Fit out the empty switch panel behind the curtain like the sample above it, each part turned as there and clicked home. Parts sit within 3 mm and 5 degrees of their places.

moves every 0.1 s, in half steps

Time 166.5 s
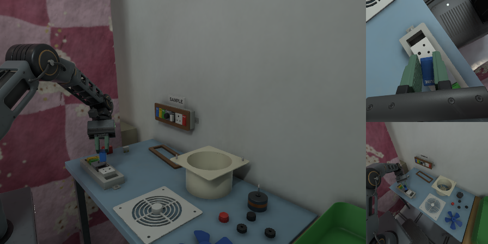C516 R428579455514574434402500479020e403501416

R472500525500538500500
R472500525500538500500
R472500525500538500500
R471502527500540500500
R471500527500540500500
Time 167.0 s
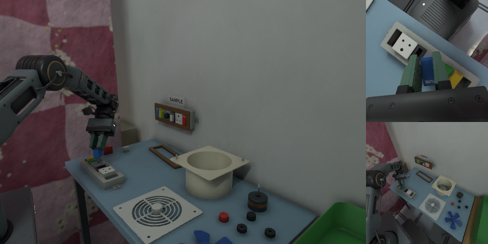C516 R420579462490574433401500514020e405508420

R471500527500540500500
R471500527499540502500
R471500527500538500500
R471500527500538500500
R470500529500540500500
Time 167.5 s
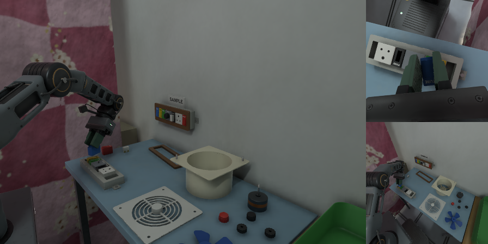C516 R413579469468574441412500547020e407512423

R472502529500540500500
R472504529500540500500
R473506527500538500500
R477508527500534500500
R483512520502526501500
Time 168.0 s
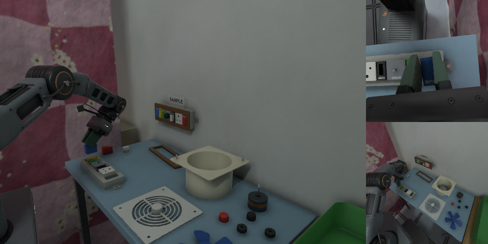C516 R406581476450574454432500574020e408515423

R488514511502516501500
R494512505500508500500
R499510502
hold
R501502498
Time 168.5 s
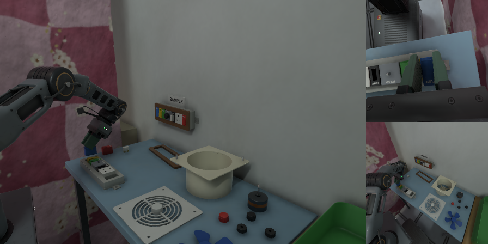C516 R405583477448574457436500577020e408516424

hold
hold
R499500496
R499502491500498500500
R500510494
R501518498
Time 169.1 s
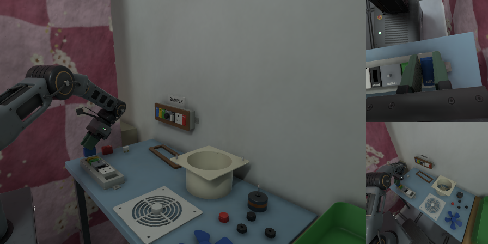C516 R405584476448574457436500577020e408515423

R500524500
R501522498
R500520500
R500516500
hold
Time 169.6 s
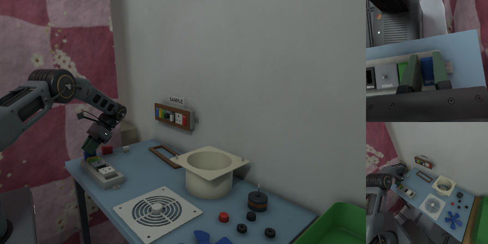C516 R405588476448573456435500576021e409517424

R500516500
hold
hold
R498506499
R498500499
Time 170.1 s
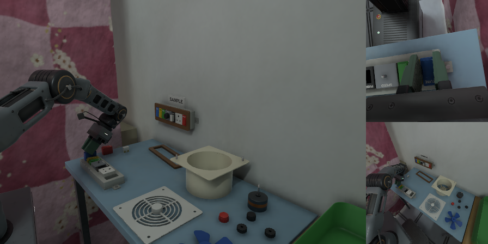C516 R405588476448573456436500576020e409518425

R498494499
R498488499
R501488498
hold
hold
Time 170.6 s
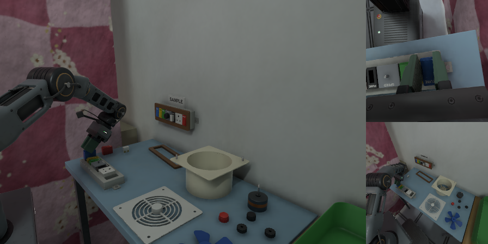C516 R405587476448574457436500576020e408516424

hold
R499506502
R499514502
R499518502
R502516501
hold
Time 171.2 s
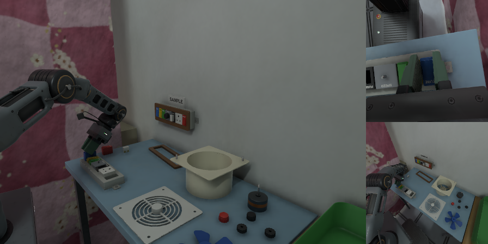C516 R405588476448573456435500576020e409518425

R500514500
hold
hold
R500514500501500496510
R500514500501500496508
hold
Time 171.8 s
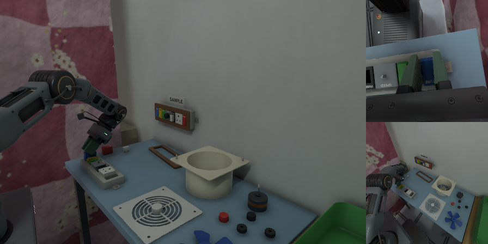C516 R405588477448573456435500576021e409518425

hold
hold
hold
R500494500
R500486500
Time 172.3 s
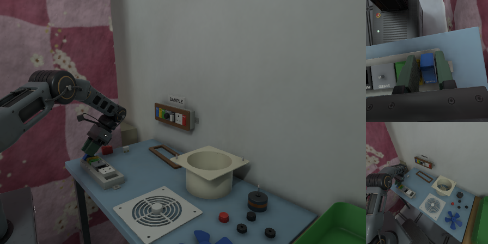C516 R405590477449574456435500576028e409518425

R500478500
R502476501
R502482501
R500490500
hold
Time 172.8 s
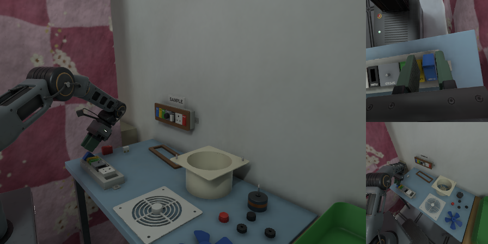C516 R405585477449574457436500576028e408516424

hold
R500500500500500500472
hold
hold
hold
hold
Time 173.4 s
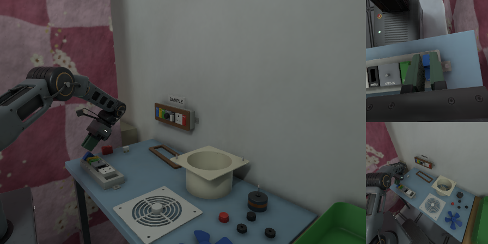C516 R405585477449574457436500576008e408516424

hold
hold
hold
R501508498
R501518498
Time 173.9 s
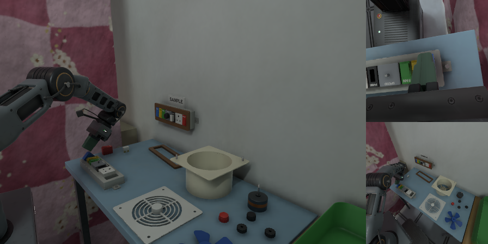C516 R405586476449574457436500576000e408516424

R500528500
R500534500
R500546500
R499556498
R497560497
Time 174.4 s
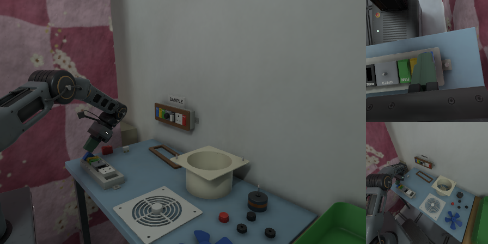C516 R406587477448574457435499576000e409518425

R501504504500500500510
R501502504500500500505
hold
hold
hold
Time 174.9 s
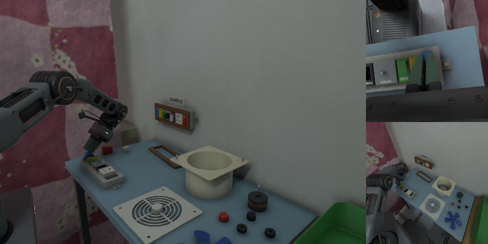C516 R406588478448574457435499576000e409519425

hold
R501496502
R505494504500500500537
R505494504
hold
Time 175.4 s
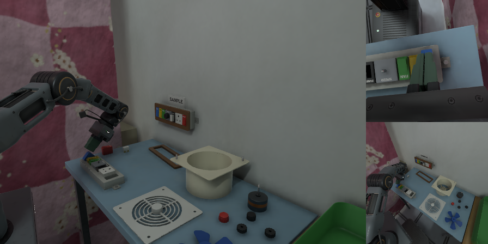C516 R406587478448574457435499576000e409519425

hold
hold
hold
hold
hold
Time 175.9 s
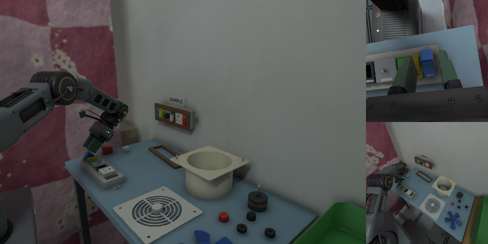C516 R406587478448574457435499576037e409519425

hold
hold
R495506494494500505500
R491512489491500510494
R491516489491500510500
R492512491494502506500
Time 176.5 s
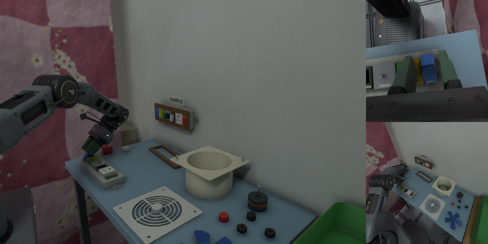C516 R405589477444569453436500576037e410521426

R495506494
hold
hold
R500500500500498500469
hold
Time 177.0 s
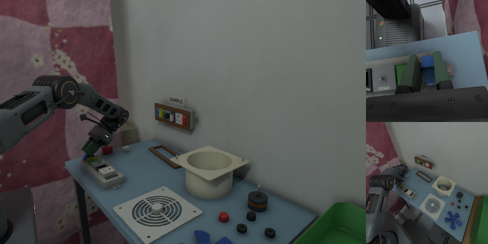C516 R404590476444568453436500576022e410522426

hold
hold
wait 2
R500496500501500498500
R500492500504500495500
R499490498512500487500
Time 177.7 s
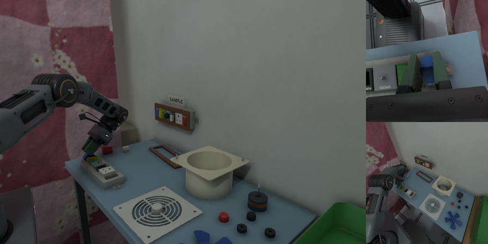C516 R404589476446570454435500576021e409521426

R497490497519500479500
R495492496523500472500
R497496497524500470500
R497498497526500470500
R497498497526500470500
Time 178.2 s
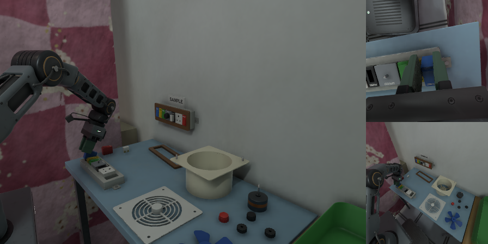C516 R403588475466589471436500577021e404504418

R497498497524500470500
R497500497524500470500
R499504498523500472500
R499504498523500473500
R499504498517500480500
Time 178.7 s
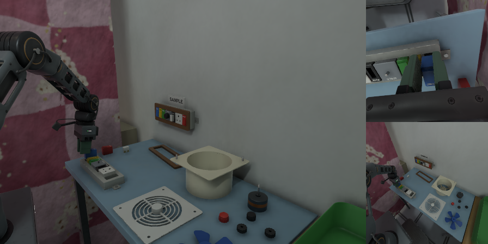C516 R403588475490599491436500577021e397493410

R498504499510500486500
hold
R500500500502500499500
R501500498
hold
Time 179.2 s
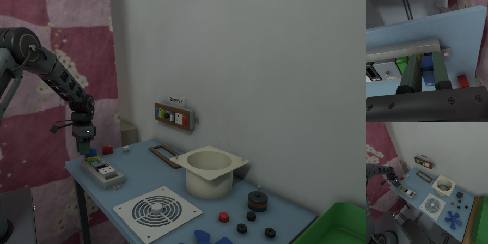C516 R403589475494600495436500577021e396491409

R500502500
R500508500
R501514498
R501518498498500499500
R500516500
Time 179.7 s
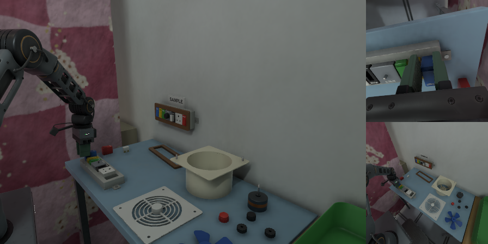C516 R402591475494600495436500577021e396492410

hold
R502506501
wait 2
R502502499500500500510
R502502499500500500508
hold
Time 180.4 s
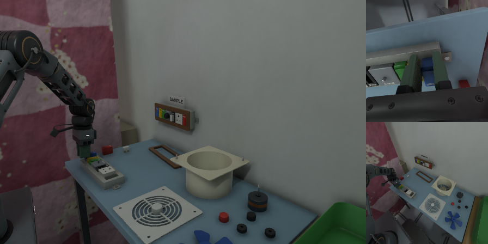C516 R402592475494600494436500577021e396493410

hold
hold
hold
R500498500499500502500
R499496502496500505500
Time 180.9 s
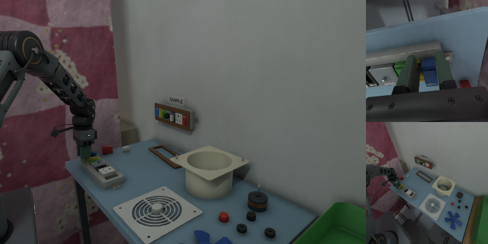C516 R403593474493600494436500577029e396493410

R501492502491500510500
R503490503487500515500
R505486504486500519500
R505486504486500519500
R505486504484502518500
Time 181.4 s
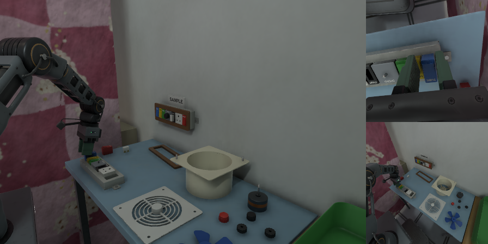C516 R404589475479596483436500577029e399497413

R503486503484502518500
R505488504487500517500
R503490503490500512500
R502494501494500506500
hold
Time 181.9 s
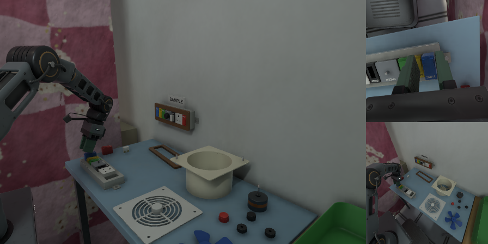C516 R404587476469591474436501577029e403502417

R500500500
hold
R500500500500500500472
hold
hold
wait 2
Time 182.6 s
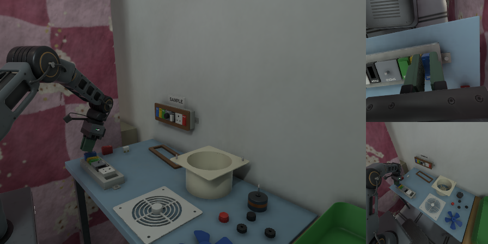C516 R404587476469591474436500577008e403502417

hold
hold
hold
R500506500
R500516500
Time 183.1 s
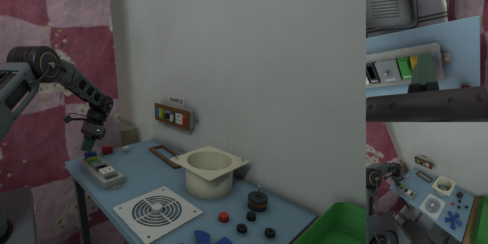C516 R404588476469591474436500577000e403502417

R500526500
R500530500
R499536498
R499536498
R499540498
